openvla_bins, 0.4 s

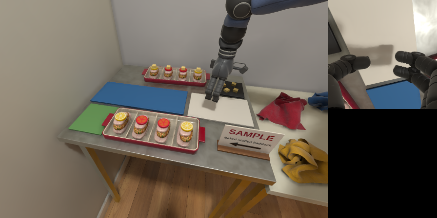R 230 -61 673, 0 76 65, -54 55 -64, 43, tips 0 -33 159, 15 32 160, -15 32 160. Base. Head -2 41. Camera 474, 0 -75 -66

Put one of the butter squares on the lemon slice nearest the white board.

175 97 175 129 151 149 72 128 128 128 128 128 128 128 128 128 128 128 128 128 128
